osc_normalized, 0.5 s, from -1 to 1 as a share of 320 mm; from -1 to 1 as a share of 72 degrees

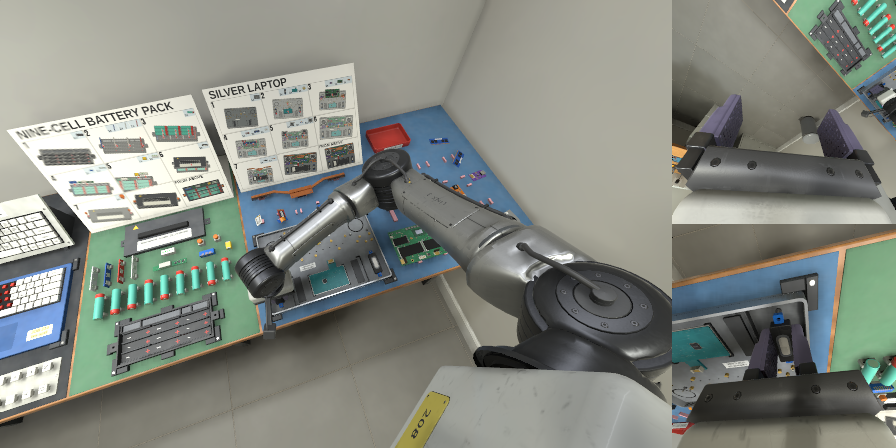R 414 -62 35, 0 0 -100, 50 86 0, 21. L 511 403 417, 0 0 -100, 0 -100 0, 94. Base. Head -48 62. Camera 203 -48 694, 31 -35 -88, -74 -67 0

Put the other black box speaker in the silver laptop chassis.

[-0.001, -0.001, -0.029, 0.000, 0.000, 0.000, 0.66, 0.000, 0.000, 0.000, 0.000, 0.000, 0.000, -1.00, 0.000, 0.000, 0.000, 0.000, 0.000]
